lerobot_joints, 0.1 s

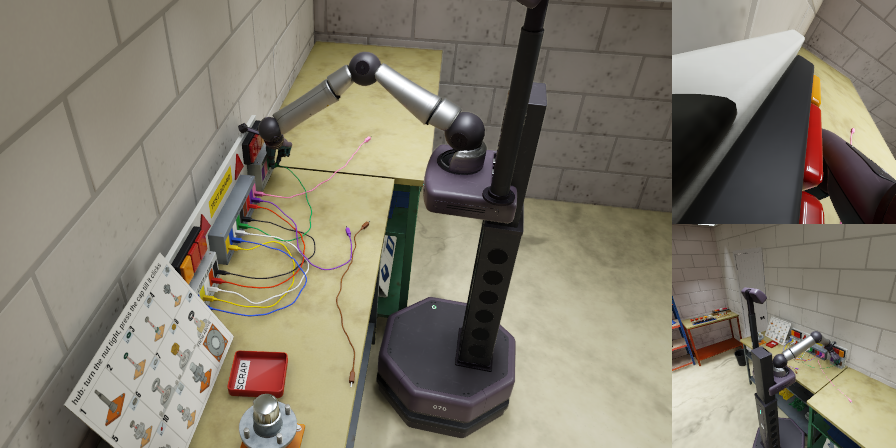R joints 12 68 30 63 107 -70 -50, 698 -86 923, 13 0 -99, 0 -100 0, 8, tips 13 35 124, 24 58 125, 5 59 125, -11 43 56, -22 42 51. Torso joints 769. Base. Camera 54 1603 2070, 19 -76 -62, -97 -24 0
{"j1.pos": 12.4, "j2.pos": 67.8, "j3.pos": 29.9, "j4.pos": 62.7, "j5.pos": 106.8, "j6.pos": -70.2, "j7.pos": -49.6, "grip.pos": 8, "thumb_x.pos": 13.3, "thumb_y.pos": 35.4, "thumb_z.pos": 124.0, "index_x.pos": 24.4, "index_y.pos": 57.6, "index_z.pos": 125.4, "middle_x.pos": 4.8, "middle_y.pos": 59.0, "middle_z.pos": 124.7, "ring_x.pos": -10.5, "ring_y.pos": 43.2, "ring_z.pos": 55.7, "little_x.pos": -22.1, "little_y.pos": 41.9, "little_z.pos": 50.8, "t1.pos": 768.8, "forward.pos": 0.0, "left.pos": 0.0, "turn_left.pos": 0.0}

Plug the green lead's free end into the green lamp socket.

{"j1.pos": 12.4, "j2.pos": 67.8, "j3.pos": 29.9, "j4.pos": 62.9, "j5.pos": 106.7, "j6.pos": -70.1, "j7.pos": -49.6, "grip.pos": 14, "thumb_x.pos": 12.3, "thumb_y.pos": 31.9, "thumb_z.pos": 124.0, "index_x.pos": 24.5, "index_y.pos": 61.7, "index_z.pos": 125.3, "middle_x.pos": 4.8, "middle_y.pos": 63.1, "middle_z.pos": 124.7, "ring_x.pos": -10.8, "ring_y.pos": 43.6, "ring_z.pos": 55.5, "little_x.pos": -21.7, "little_y.pos": 41.9, "little_z.pos": 50.8, "t1.pos": 768.8, "forward.pos": -0.1, "left.pos": 0.0, "turn_left.pos": 0.0}
